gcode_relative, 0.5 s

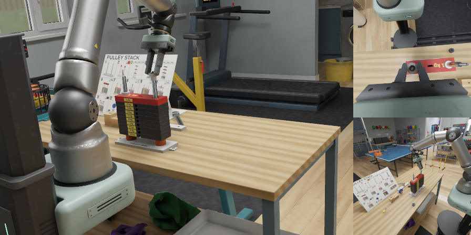R 476 127 1055, -47 -1 -88, -2 100 0, 28. Base. Camera -554 -801 1294, 74 61 -28, 61 -79 -9

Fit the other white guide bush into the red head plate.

G91 G1 X0.2 Y0.1 Z-48.7 A0.0 B0.0 C0.0 S0.0
